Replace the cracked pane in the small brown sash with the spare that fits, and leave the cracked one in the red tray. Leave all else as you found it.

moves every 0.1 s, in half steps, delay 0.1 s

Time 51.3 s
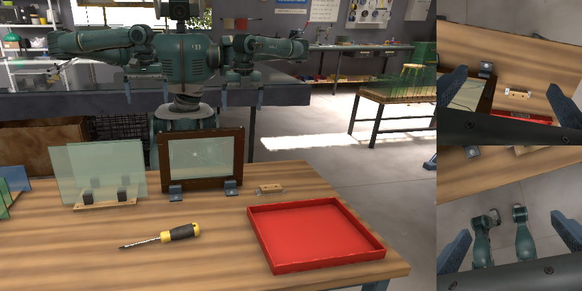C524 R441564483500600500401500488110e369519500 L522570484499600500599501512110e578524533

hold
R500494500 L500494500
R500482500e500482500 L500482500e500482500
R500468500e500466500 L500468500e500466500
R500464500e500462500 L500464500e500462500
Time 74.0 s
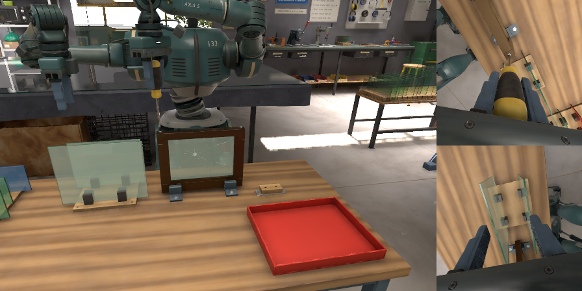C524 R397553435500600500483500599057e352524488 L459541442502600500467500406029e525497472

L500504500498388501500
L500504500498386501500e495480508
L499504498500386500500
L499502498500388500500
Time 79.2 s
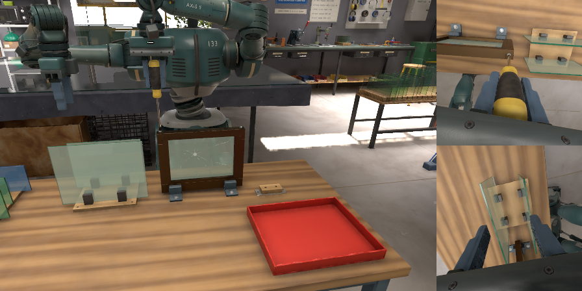C524 R397553435500600500483500599057e352524488 L459541442500600498402500478029e527498471

L499504498500386500500
L499504498500386500500
L499502498500386500500e494484509
L499502498500386500500
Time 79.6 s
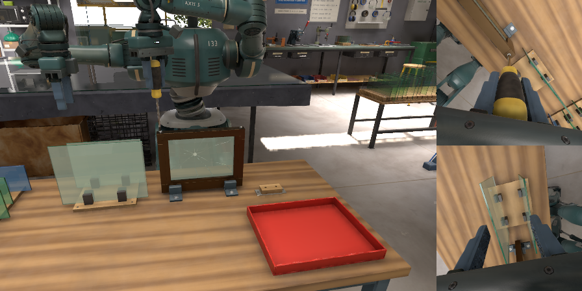C524 R397553435500600500483500599057e352524488 L459541442501600500449500414029e525495473

L500502500498386501500e495480510
L500502500498388501500
L499502498498388501500e495482510
L499502498500388500500
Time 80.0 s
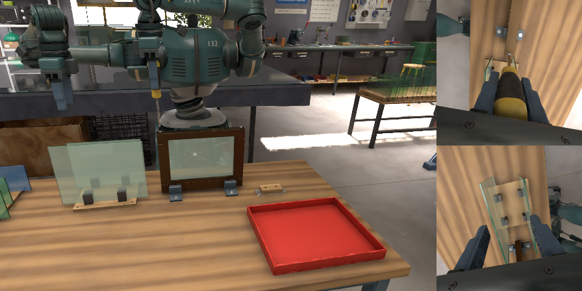C524 R397553435500600500483500599057e352524488 L459541442501600501530501404029e525491475

L501502497500388500500e494480513
L502502499498388501500
L502502499498388501500e498478516
L502502499498388501500
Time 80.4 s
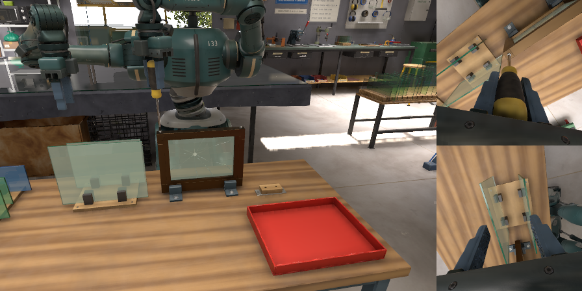C524 R397553435500600500483500599057e352524488 L459541442500600502590501457029e524487478

L502500499498388501500
L500500500498386501500
L502500499498386501500
L500500500498394501500e504496502
